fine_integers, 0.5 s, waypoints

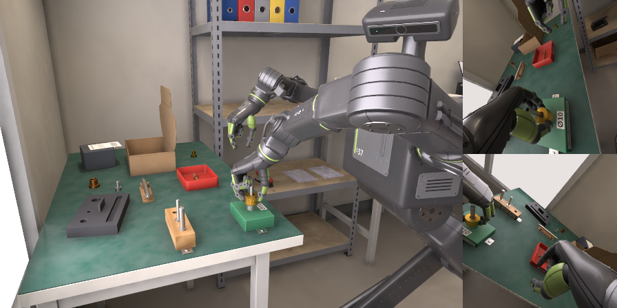R 386 -248 142, -1 1 -100, 98 19 0, 15, tips 15 26 124, 15 69 125, 6 43 74, -10 40 66, -22 39 59. L 405 -16 66, 1 1 -100, -67 74 0, 23, tips 25 -29 124, 24 -69 125, 4 -64 124, -9 -40 59, -21 -40 53. Base. Camera 574 732 417, -15 -94 -29, -99 16 0
38642,-24772,14224,-19981,-24137,-7,1543,1495,2555,12418,1497,6868,12542,645,4328,7372,-997,3979,6619,-2172,3922,5937,40462,-1588,6608,-11310,29205,91,2255,2460,-2884,12354,2394,-6913,12514,439,-6364,12423,-934,-4003,5861,-2100,-3972,5303,0,0,0

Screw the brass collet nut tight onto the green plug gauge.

38601,-24898,14233,-19947,-24153,-8,1508,1492,2512,12414,1476,6885,12540,633,4367,7324,-1007,4074,6518,-2151,3917,5942,40431,-1786,6608,-12452,28749,108,755,1321,-6242,10876,2110,-4782,11805,538,-4963,11755,-940,-4084,5712,-2127,-4160,5076,5,52,0
